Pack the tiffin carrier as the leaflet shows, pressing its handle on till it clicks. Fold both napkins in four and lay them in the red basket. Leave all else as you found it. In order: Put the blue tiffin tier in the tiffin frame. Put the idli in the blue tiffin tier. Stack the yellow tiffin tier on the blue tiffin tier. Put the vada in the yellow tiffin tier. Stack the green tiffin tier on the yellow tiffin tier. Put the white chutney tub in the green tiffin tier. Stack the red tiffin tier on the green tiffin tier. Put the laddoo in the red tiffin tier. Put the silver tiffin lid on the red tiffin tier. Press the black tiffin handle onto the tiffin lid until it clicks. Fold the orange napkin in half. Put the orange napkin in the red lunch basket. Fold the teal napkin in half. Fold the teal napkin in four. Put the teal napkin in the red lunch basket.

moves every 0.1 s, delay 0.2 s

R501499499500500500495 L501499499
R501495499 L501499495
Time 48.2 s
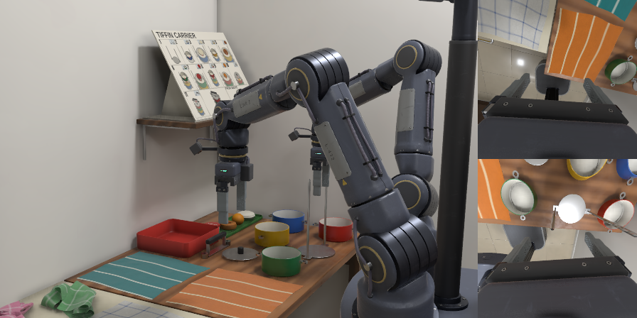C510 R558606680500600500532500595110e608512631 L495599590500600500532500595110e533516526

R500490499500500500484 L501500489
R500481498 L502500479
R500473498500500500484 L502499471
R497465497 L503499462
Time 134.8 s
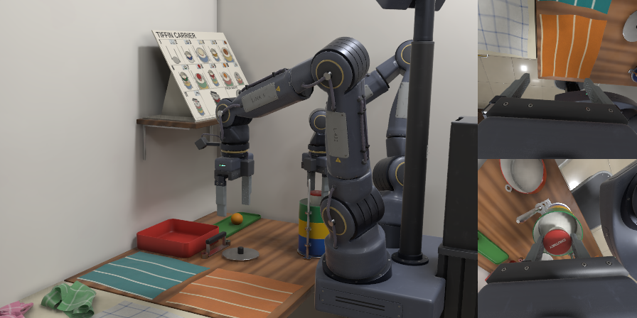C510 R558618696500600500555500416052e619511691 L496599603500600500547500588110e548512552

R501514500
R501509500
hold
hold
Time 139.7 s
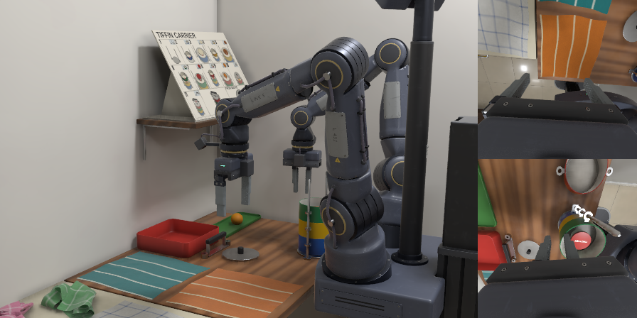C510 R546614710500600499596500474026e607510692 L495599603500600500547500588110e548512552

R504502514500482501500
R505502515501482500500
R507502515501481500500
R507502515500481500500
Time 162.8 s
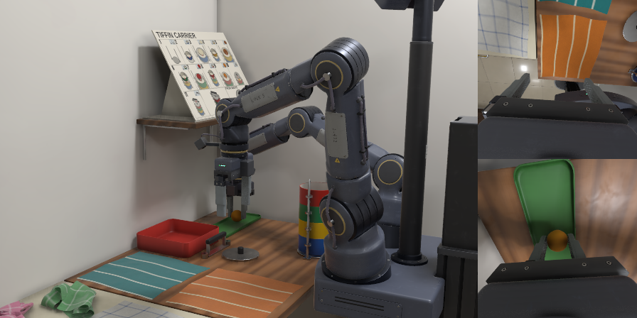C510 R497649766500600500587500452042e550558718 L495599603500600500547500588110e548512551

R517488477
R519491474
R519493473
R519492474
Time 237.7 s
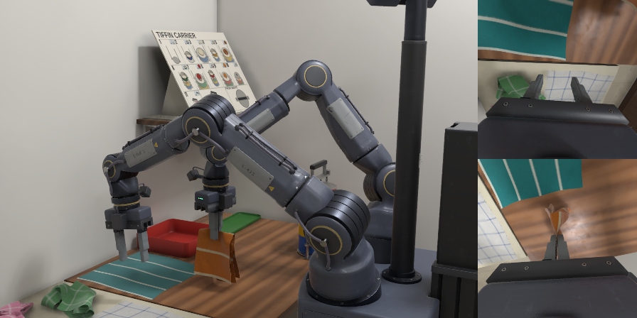C510 R483626630500600500563500578002e546525652 L434633607512599493587486453056e483541567

hold
hold
R501499503500502501500
R501498506500504502500
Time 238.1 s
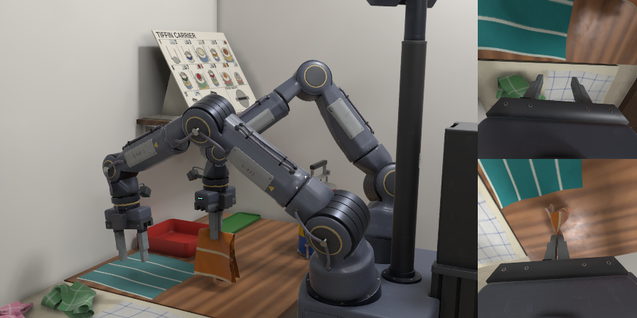C510 R483626630500600500563500578002e546525652 L434633607512599493587486453056e483541567

R501497511500506502500
R501496514500508503500
R500495519501510504500
R501494522501512504500
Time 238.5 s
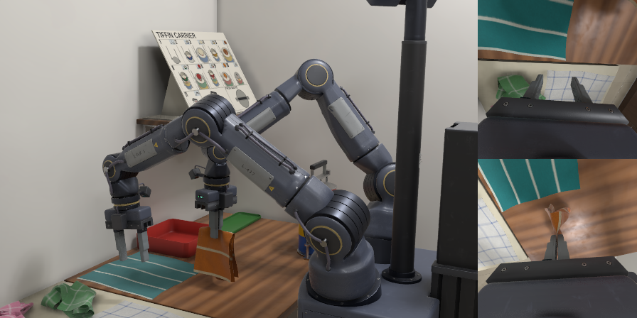C510 R483625633498600500567501574002e548524653 L434633607512599493587486453056e483541567

R501494524501514505500
R500494524500514505500
R500494525501514505500
R501493525501514505500
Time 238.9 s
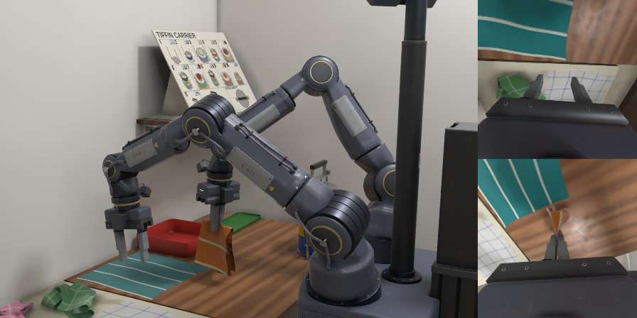C510 R483623642492600502579505561002e553521655 L434633607512599493587486453056e483541567

R501493524501514505500
R501493525501514505500
R500494526501514505500
R500494525500514505500
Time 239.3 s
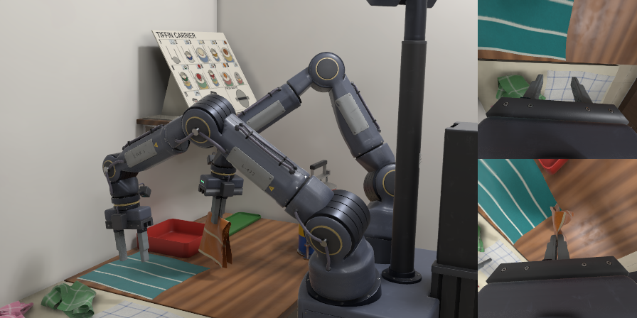C510 R483621652486599505589510544002e557519657 L434633607512599493587486453056e483541567

R500494525500514505500
R500494524501514505500
R499494525501514505500
R498495525501514506500
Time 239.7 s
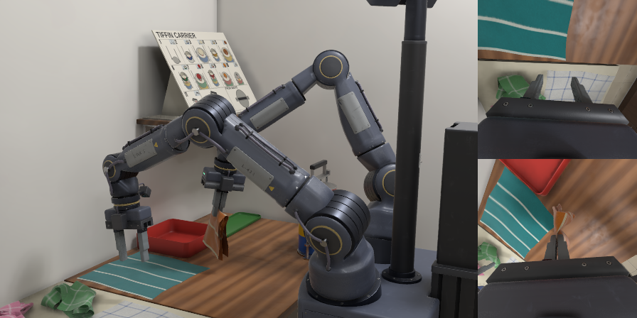C510 R483619663481598509595517526002e560518658 L434633607512599493587486453056e483541567

R496496523500512508500
R495497522500511509500
R494497521499511510500
R493498521499511510500
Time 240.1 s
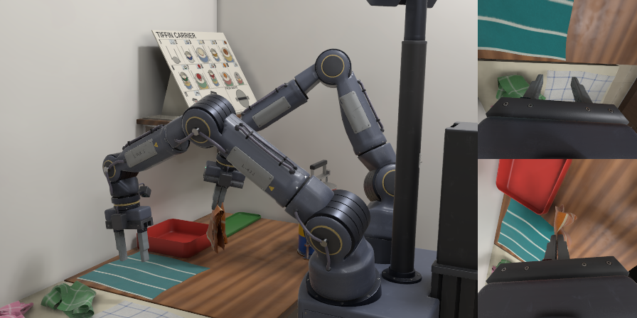C510 R481617673473595513596526508002e562517658 L434633607512599493587486453056e483541567

R493498521499511510500
R492498522499511511500
R492498521500511511500
R492498522500511510500
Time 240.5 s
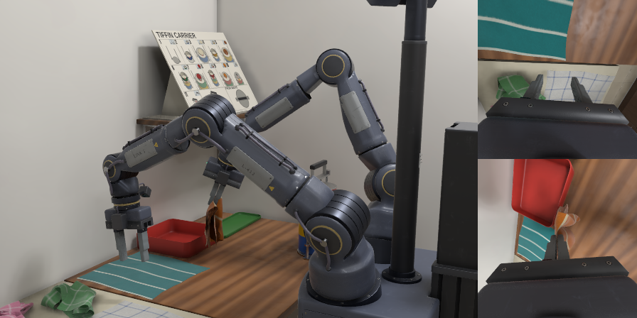C510 R478616682463591517592539492002e562517660 L434633607512599493587486453056e483541567

R492498521499511510500
R492497521499511511500
R493498521499511511500
R492498521500511510500
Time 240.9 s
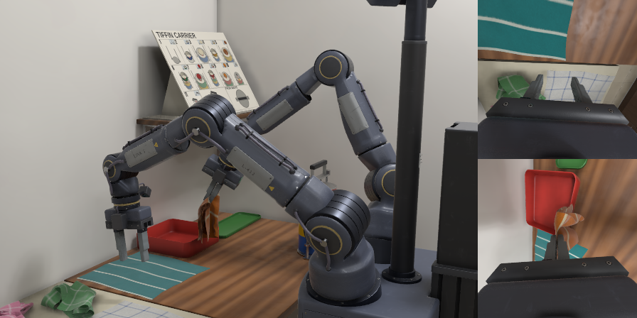C510 R474616691453585523583551478002e561518659 L434633607512599493587486453056e483541567

R490498521500510510500
R488498518500509510500
R485500518500506508500
R481501518502503506500
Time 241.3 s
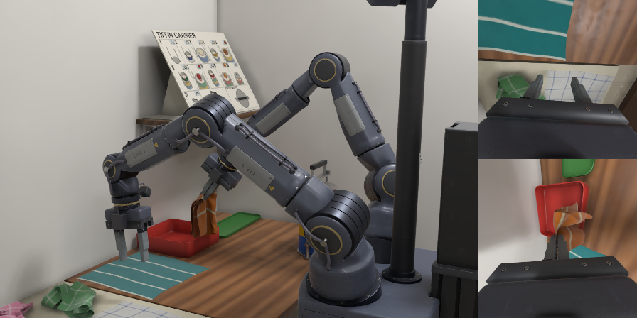C510 R470615699445578530571562466003e557519658 L434633607512599493587486453056e483541567

R477502517502501505500
R477503514502500504500
R476505513502500503500
R477506512
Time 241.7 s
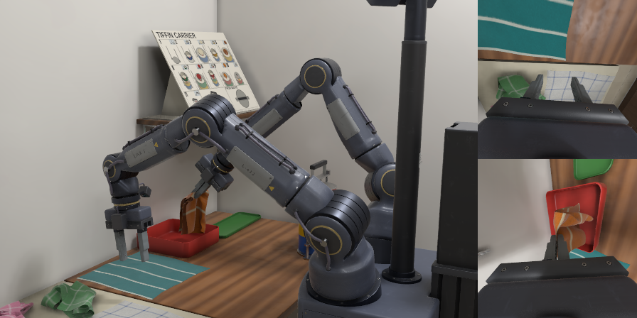C510 R461616706440573533564568464003e550524661 L434633607512599493587486453056e483541567

R479509512
R480511512
R481512511e487521518
R482512510499499499500e488521518
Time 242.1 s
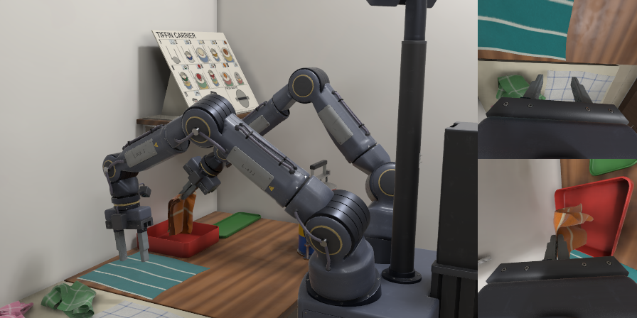C510 R452620712439572534563570465003e543531664 L434633607512599493587486453056e483541567

R486510509e489519513
R488507506e490515508
R492504504500500500500
R495502502
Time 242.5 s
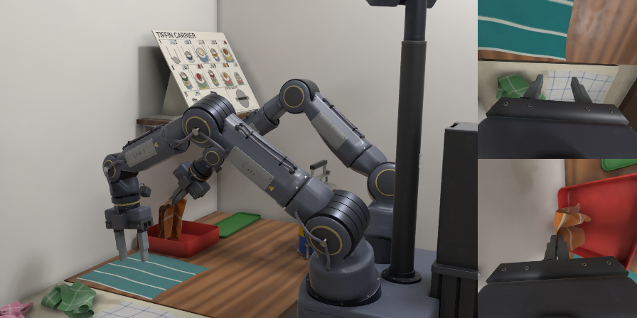C510 R445625716440573533564569465003e539538670 L434633607512599493587486453056e483541567

R499501501
hold
hold
hold
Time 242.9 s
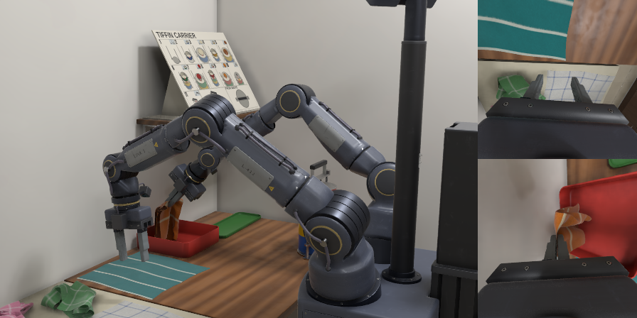C510 R442626717440573533564568465003e538540671 L434633607512599493587486453056e483541567

hold
hold
hold
hold
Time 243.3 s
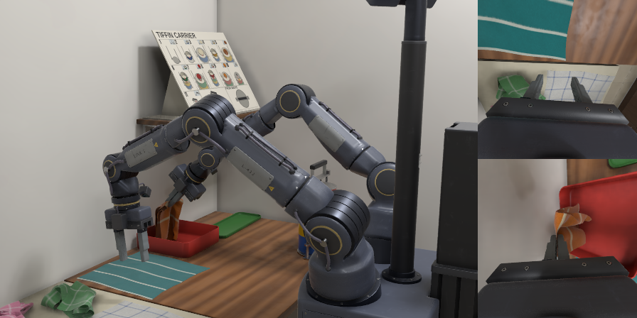C510 R443626717440573533564568465003e538540670 L434633607512599493587486453056e483541567

hold
hold
hold
hold
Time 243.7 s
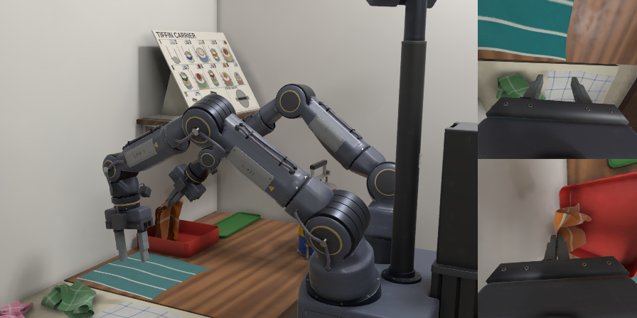C510 R443626717440573533564568465003e538540670 L434633607512599493587486453056e483541567

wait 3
Re500504501 Le501503503
Re502507501 L501498500e503506502
R501498500e504510500 L501498500e503510501
Re505511500 Le503512499
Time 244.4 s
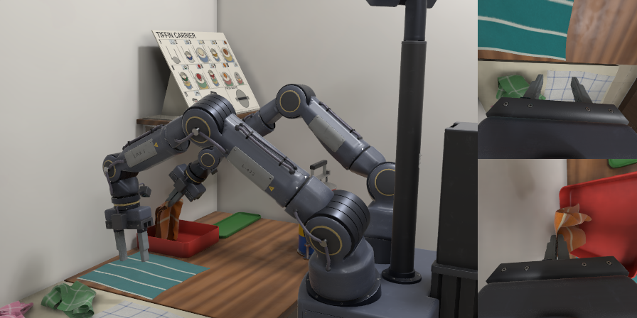C510 R443626717440573533564568465003e538541671 L434633607512599493587486453056e484542567

Re506512500 Le503514499
R501499499e505513500 Le503514499
Re505513500 Le503514499
R501499500e503511501 L501500500e502511500
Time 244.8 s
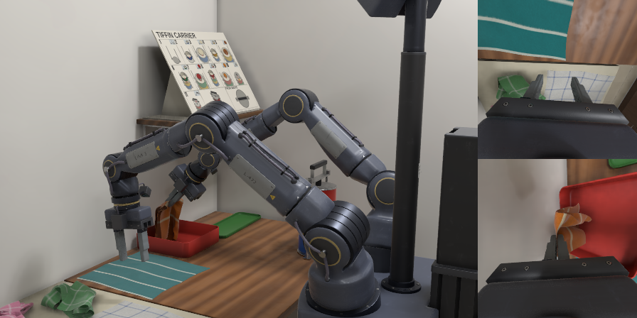C510 R443626717440573533564568465003e541545670 L434633607512599493587486453056e486546566

R501500500e501508501 Le501508501
Re499504501
hold
hold
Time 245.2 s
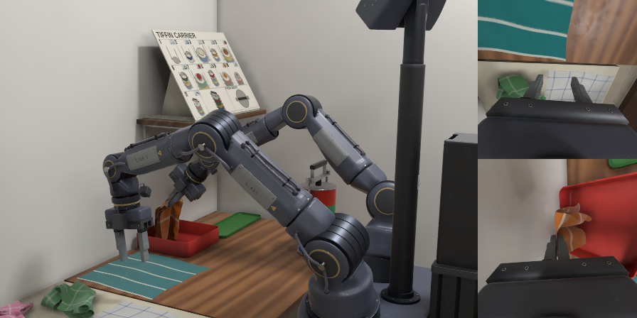C510 R443626717440573533564568465003e543547670 L434633607512599493587486453056e487549566

L501500499
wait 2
R500500499499500499500
R500501500499500498500
R500502500498501496500
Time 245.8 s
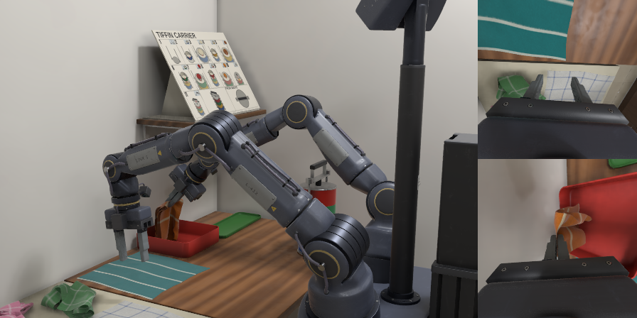C510 R442626717440573533564568465003e542548670 L434633607512599493587486453056e487549566

R500504500497501495500
R499505500496500494500
R499505501496500494500
R499503500496500493500
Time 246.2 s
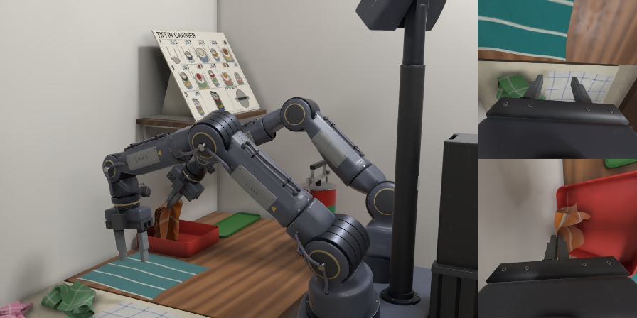C510 R442628717446578530569562462003e541550672 L434633607512599493587486453056e487549566

R500502500496500493500
R500501500496500493500
R500500500496500493500
R500500500496500493500
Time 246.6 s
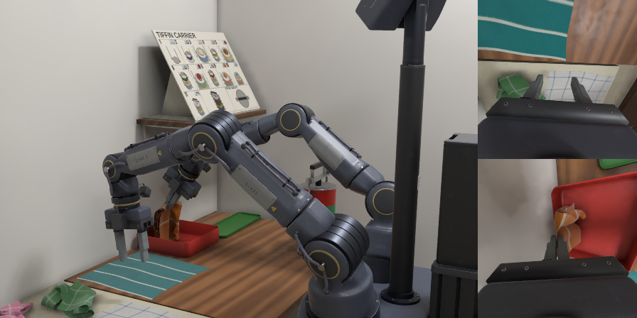C510 R441629717454585525574553459002e538555674 L434633607512599493587486453056e487549566

R501500500496500493500
R501499499497500494500
R501499499497500495500
R501499499498500497500
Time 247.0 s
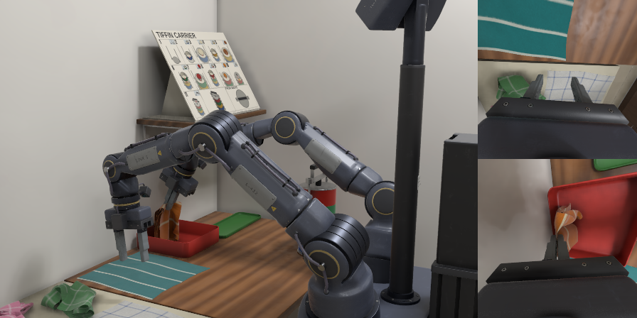C510 R441630717463590521579543456002e534561675 L434633607512599493587486453056e487549566

R501500500499500498500
hold
hold
hold
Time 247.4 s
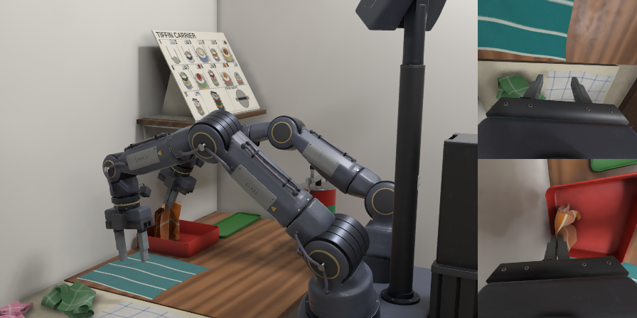C510 R441630717466592519581539456002e533563675 L434633607512599493587486453056e487549566

hold
R502499501
R502499502499500501500
R503499504498500501500
R504498505497500502500
R504498506497499502500
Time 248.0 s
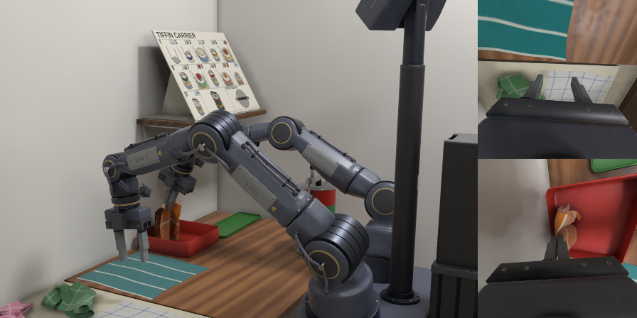C510 R441630718465592518580539455002e533563676 L434633607512599493587486453056e487549566

R504498508497499503500
R505499509497499503500
R505500508497499503500
R504503505498499502500
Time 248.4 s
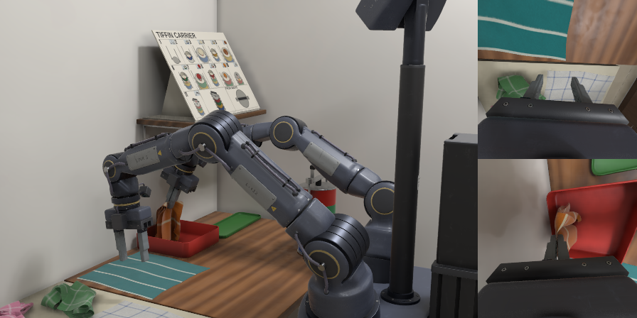C510 R442629721462591514580540454002e535564680 L434633607512599493587486453056e487549566

R503507501499500502500
R502509498500500502500
R503508496501501502500
R503505493503501502500
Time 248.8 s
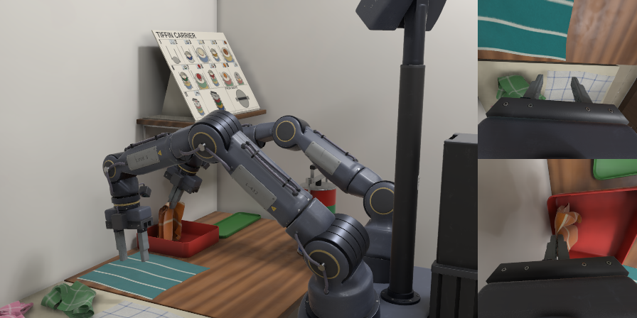C510 R444631723459591511579541454002e537563682 L434633607512599493587486453056e487549566

R503503491504501502500
R503502490504501501500
R503502490504501501500
R503501490504501501500
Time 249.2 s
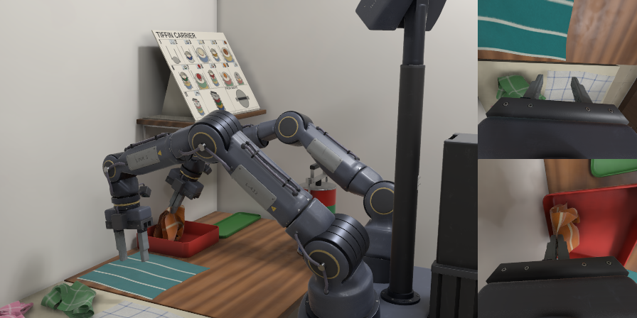C510 R444634721457589515577545455002e539559680 L434633607512599493587486453056e487549566

R504502490504500502500
R503502491504500502500
R503502491504501502500
R503501491503501501500
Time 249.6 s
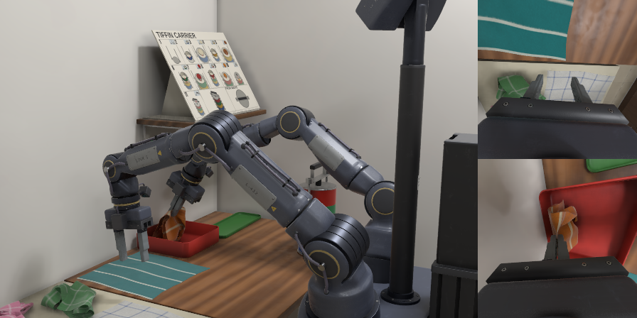C510 R445635717455587521576549457002e539554676 L434633607512599493587486453056e487549566

R503501492502501501500
R502500495502501501500
R502500497
hold
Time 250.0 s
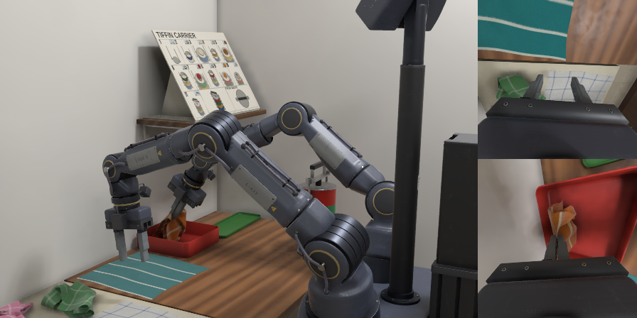C510 R446636713454585525574552458002e539552672 L434633607512599493587486453056e487549566

hold
hold
R501496499501500501500
R501492499501500502500
R502486499502499504500
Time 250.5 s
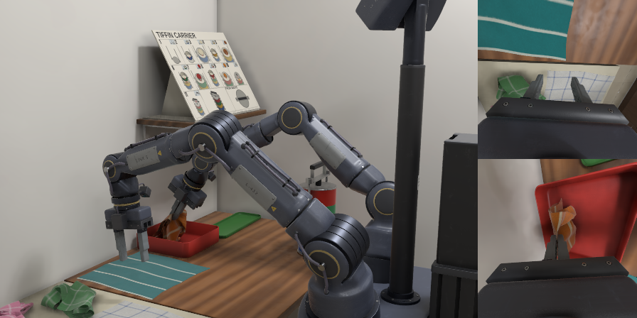C510 R446636713454585526574553459002e539551671 L434633607512599493587486453056e487549566

R503483500503499505500
R504477500504500507500
R506474498505500508500
R510474495504500507500
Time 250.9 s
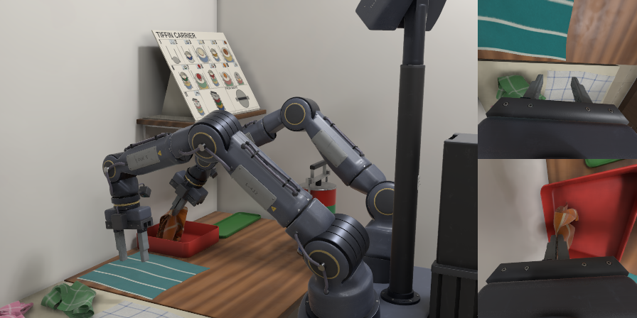C510 R447631713449581528571558461002e543547670 L434633607512599493587486453056e487549566

R515477494503500505500
R519481492
R522485489
R523488488
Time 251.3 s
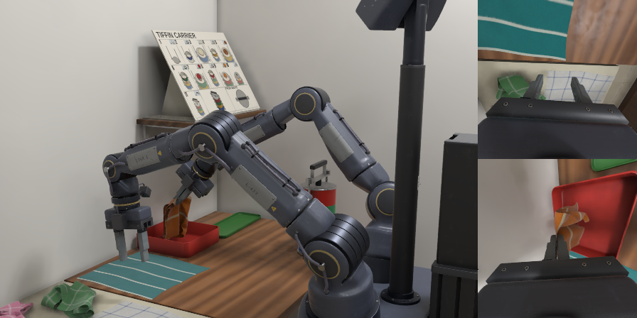C510 R451621711442575532566567464003e550539665 L434633607512599493587486453056e487549566

R524489488
R524491488e520487495
R524493487499500498500
R522495487497500495500
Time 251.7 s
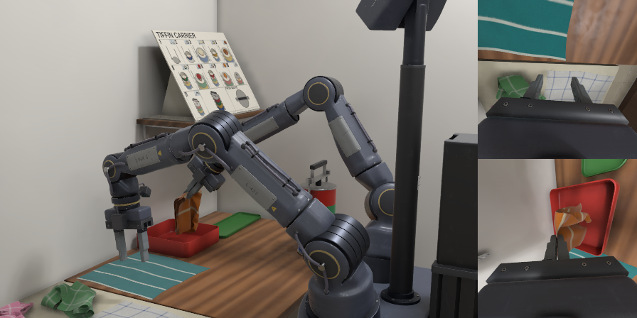C510 R460616707442575532566567465003e559532662 L434633607512599493587486453056e487549566

R521497487495500492500
R521500487494500490500
R521501487494500489500
R522500487494500489500
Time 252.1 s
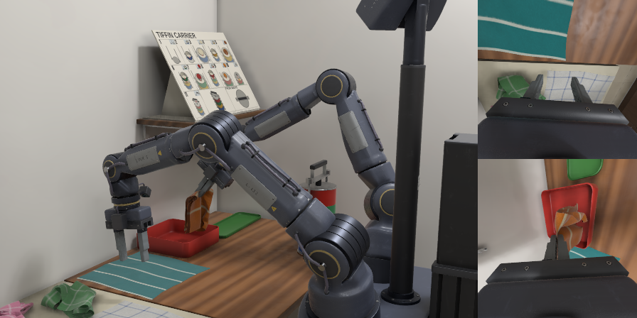C510 R469615701448580529571560462002e565529662 L434633607512599493587486453056e487549566

R522500487494500489500
R521501487494500489500
R521500487494500489500
R521501487494500490500
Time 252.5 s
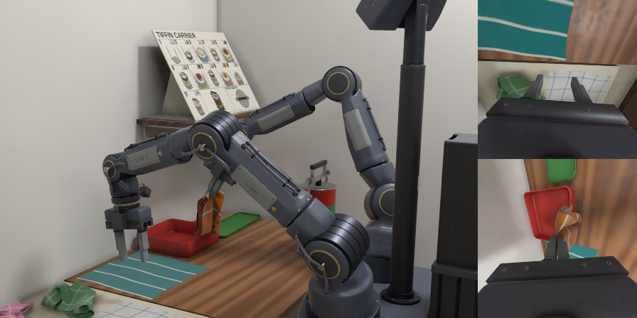C510 R478615696461590521579544457002e568528662 L434633607512599493587486453056e487549566

R522502486494500490500
R523504485494500490500
R524505485495500490500
R525507485495500491500
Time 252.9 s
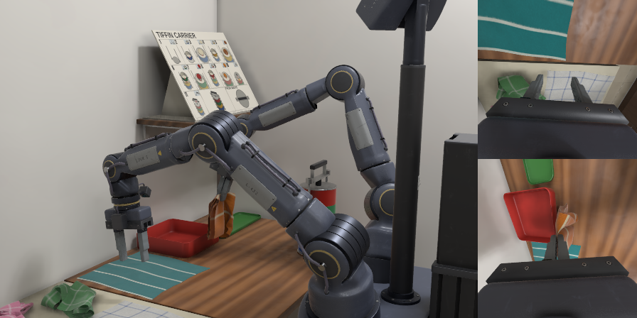C510 R486616691475596514584529454002e570527663 L434633607512599493587486453056e487549566

R525509485495500491500
R525510485495500491500
R525511485496500491500
R525510485496500492500
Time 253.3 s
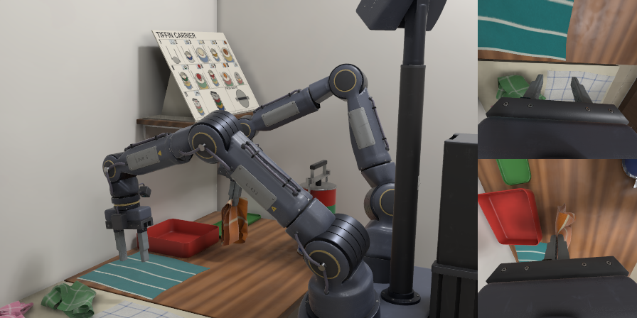C510 R496619685487599507587515453002e572527662 L434633607512599493587486453056e487549566

R525510485495500492500
R524509486495500492500
R522508487496500492500
R519507489497500493500
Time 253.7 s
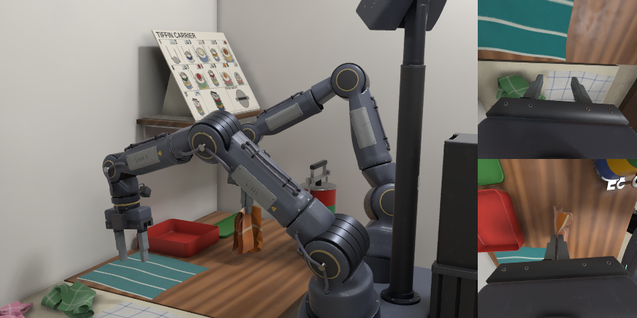C510 R506624679499600500588501452002e573526662 L434633607512599493587486453056e487549566

R516506490497500495500
R511504493498500496500
R508502496
R504501498499500499500
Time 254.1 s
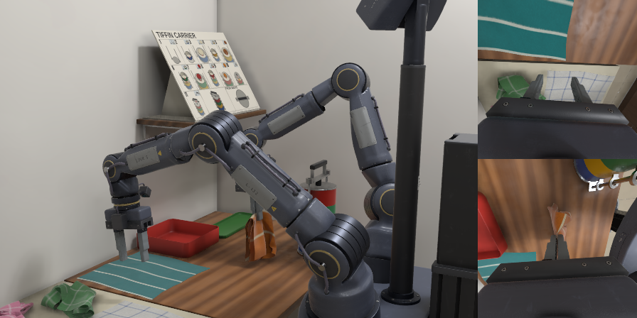C510 R513627675507600496588492453002e574526662 L434633607512599493587486453056e487549566

R502500499
hold
hold
hold
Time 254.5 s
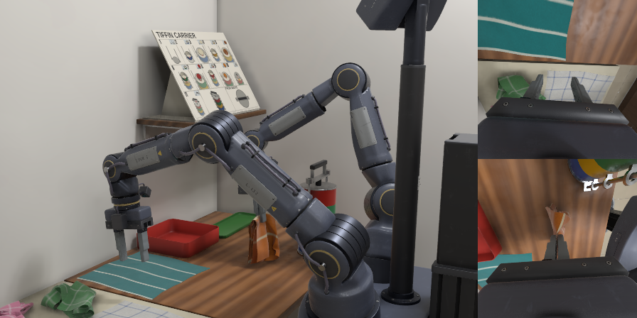C510 R514627674509599495587490453002e574526662 L434633607512599493587486453056e487549566

hold
hold
hold
hold
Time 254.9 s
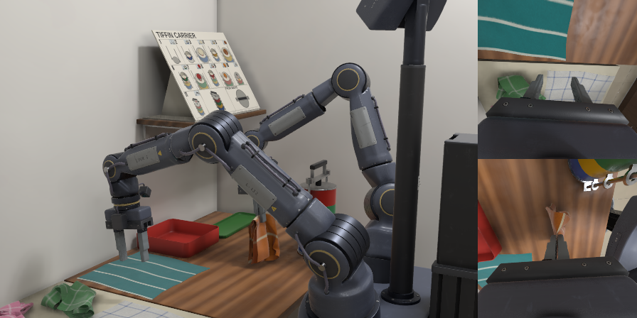C510 R514627674509599495587490453002e574526662 L434633607512599493587486453056e487549566

hold
hold
hold
R500500501500500499500
R498502502
